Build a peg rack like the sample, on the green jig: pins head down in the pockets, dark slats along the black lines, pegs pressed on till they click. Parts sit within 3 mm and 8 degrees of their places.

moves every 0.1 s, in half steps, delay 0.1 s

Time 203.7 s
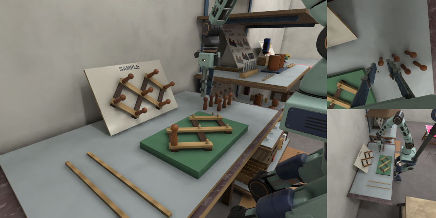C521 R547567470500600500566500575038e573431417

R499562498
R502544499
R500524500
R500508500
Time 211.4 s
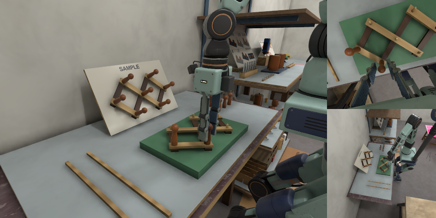C521 R528565373500600500566500575038e575423372

R500398504
R511406529
R522428557
R531462584
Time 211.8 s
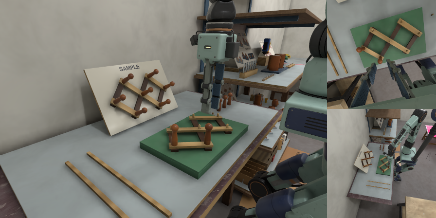C521 R530545377499600500566500575038e593417377

R537492600
R538510606
R540518605
R540520605
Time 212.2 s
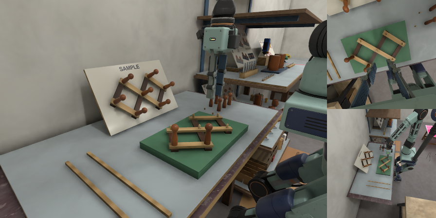C521 R538543398499600499566501575038e601415383

R538522606
R538522606
R541522607
R538520606
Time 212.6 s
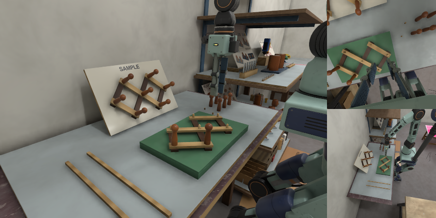C521 R546548420500600499566501575038e598416386

R538520606
R540522605e449514527
R540522605
R539524603503500498500
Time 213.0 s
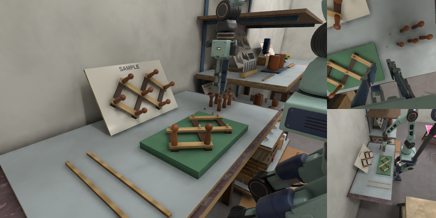C521 R555552442500600499566501575038e589418392

R539526603
R535532589
R527538570
R516536540
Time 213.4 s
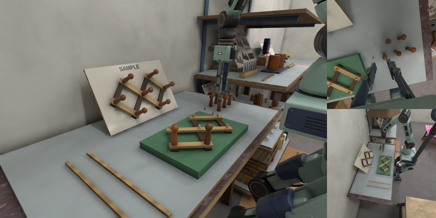C521 R562558462500600499566501575038e579424404

R504530514
R500516500
hold
hold
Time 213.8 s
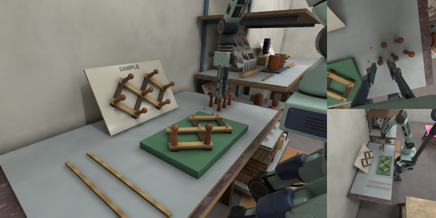C521 R564563466500600500566500575038e576428410

hold
R496528498
R494556494
R495566496
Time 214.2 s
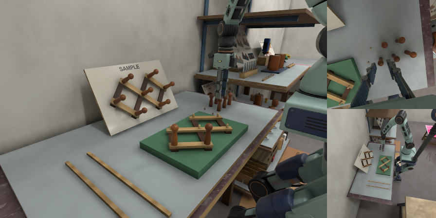C521 R563567465500600500566500575038e575428411

R499558498
R502540499
R500522500
R500508500
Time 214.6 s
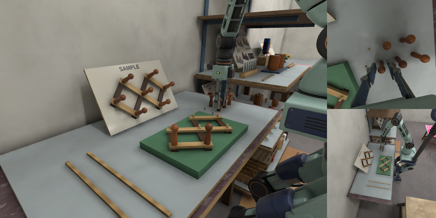C521 R563578465500600500566500575038e570434418

R500504500
hold
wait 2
R500500500500500500462
hold
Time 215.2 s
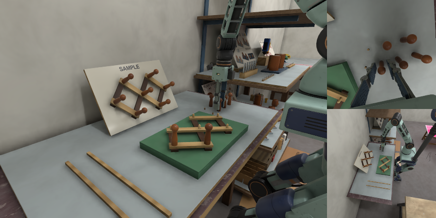C521 R563579465500600500566500575038e570435419

hold
hold
hold
hold
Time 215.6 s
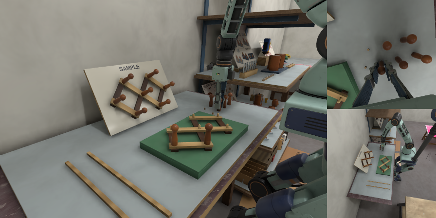C521 R563579465500600500566500575019e570435419

R500484500
R497458499
R484440482
R462440458
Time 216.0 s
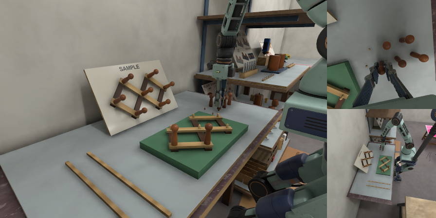C521 R562575465500600500566500575019e571433417

R444454436
R434470425e494482433
R430482421e491488440
R430488421e493492448
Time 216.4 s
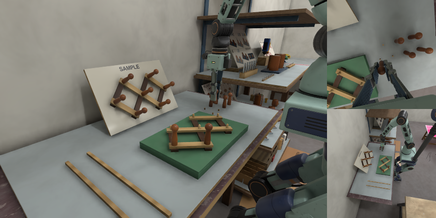C521 R552565453500600500566499575019e572426402

R431490420e494494452
R430488419e495496454
R430488421e495498458
R430490421e493500459
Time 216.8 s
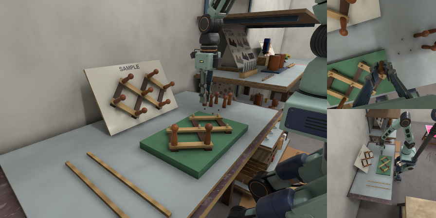C521 R537562436501600501566499575019e571425391

R430490421e489502460
R431490420e487504461
R431490420e488508462
R431492420e487510464
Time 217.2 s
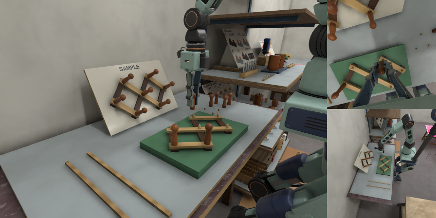C521 R522560419501600501567499575019e568426382

R431494420499500503500e482512464
R433498424e478516464
R445508438
R465520458498500501500
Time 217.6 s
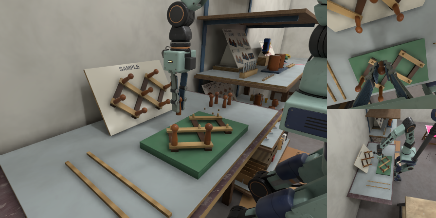C521 R507558402501600501567499575019e564429373

R483524480
R494518494
R498510501
hold
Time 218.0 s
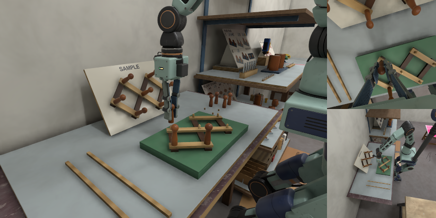C521 R502562396500600500567500575019e560432371

R500502500
hold
hold
R502504499
R501508497
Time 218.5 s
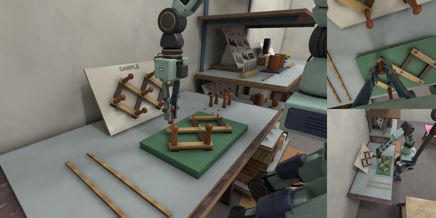C521 R502563397500600500567500575019e559433371

R501512497
R500512500
R500512500
R500512500
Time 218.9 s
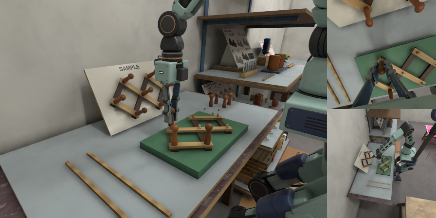C521 R502565396500600500567500575019e558433371

hold
hold
hold
R500510500
R500516500
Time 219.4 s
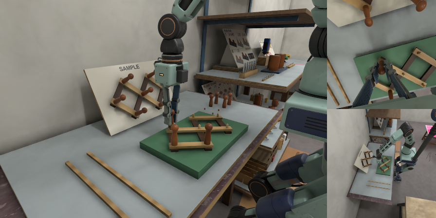C521 R502567396500600500567500575019e557434371

R500518500
R502518499
R502518499
hold
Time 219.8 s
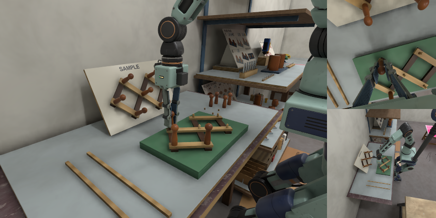C521 R502569396500600500567500575019e556435371

hold
R502502499
R502496499
R500494500
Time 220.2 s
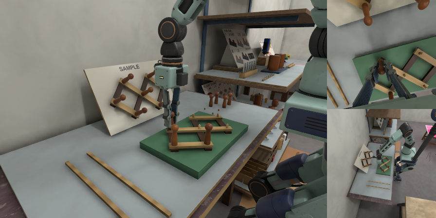C521 R502569396500600500567500575019e556435371

R500494500
hold
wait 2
R500502500
R500506500
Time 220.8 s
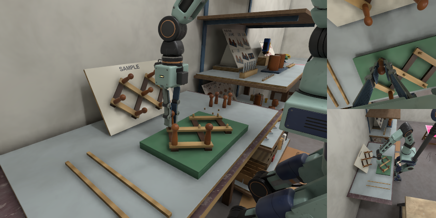C521 R502568396500600500567500575019e557435371

hold
R500502500
hold
hold
R500500500500500500519
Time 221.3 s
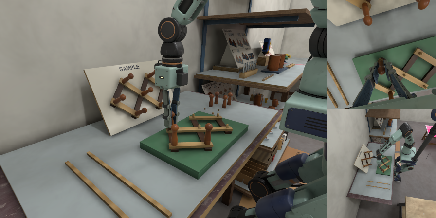C521 R502569396500600500567500575019e556435371

hold
hold
hold
hold
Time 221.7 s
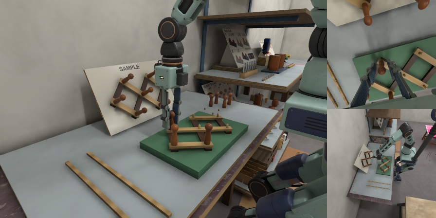C521 R502569396500600500567500575038e556435371

hold
R500484500
R500454500
R500422500
R500400500
